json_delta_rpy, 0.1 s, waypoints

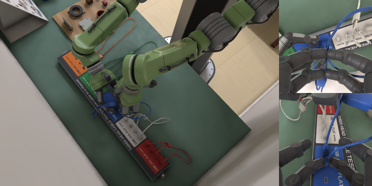R 610 -20 61, 27 82 -51, 96 -25 11, 43, tips 19 -29 144, 18 30 147, -18 10 146, -18 -7 143. L 606 11 138, 12 -9 -99, 57 82 0, 0, tips 18 8 131, 18 -5 132, -18 -7 132, -18 7 132. Base. Camera 829 185 980, -32 -17 -93, -61 79 6

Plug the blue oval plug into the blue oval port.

{"right": {"position": {"x": -1.0, "y": 1.3, "z": -3.1}, "rotation": {"roll": 0.0, "pitch": 0.2, "yaw": 0.1}, "thumb": {"thumb_x": 0.0, "thumb_y": 0.3, "thumb_z": 0.2}, "index": {"index_x": 0.0, "index_y": 0.2, "index_z": 0.0}, "middle": {"middle_x": 0.0, "middle_y": -13.8, "middle_z": -6.2}, "ring": {"ring_x": 0.0, "ring_y": 11.9, "ring_z": -5.6}}, "left": {"position": {"x": 0.6, "y": 0.4, "z": -0.5}, "thumb": {"thumb_x": 0.0, "thumb_y": -7.3, "thumb_z": -5.1}, "index": {"index_x": 0.0, "index_y": 10.9, "index_z": -7.1}, "middle": {"middle_x": 0.0, "middle_y": 11.4, "middle_z": -7.4}, "ring": {"ring_x": 0.0, "ring_y": -11.1, "ring_z": -7.2}}}
